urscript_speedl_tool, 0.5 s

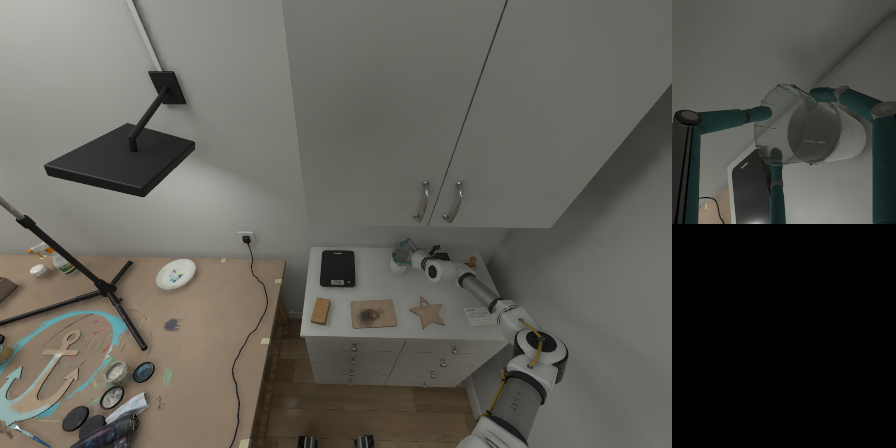R 303 943 768, -24 55 80, 17 84 -52, 62, tips 0 -22 196, 44 13 200, -42 13 200. Base. Head 0 45. Camera 1948, 0 71 70, 100 1 0

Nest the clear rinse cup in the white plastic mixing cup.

speedl(in_tool([0.000, 0.015, 0.009, 0.00, 0.00, 0.00]), a=5)
rq_move(186)
set_thumb([0.000, 0.000, 0.000])
set_index([0.000, 0.001, 0.002])
set_middle([0.000, 0.000, 0.000])
set_base([0.000, 0.000, 0.000])
set_head([0.00, 0.00])
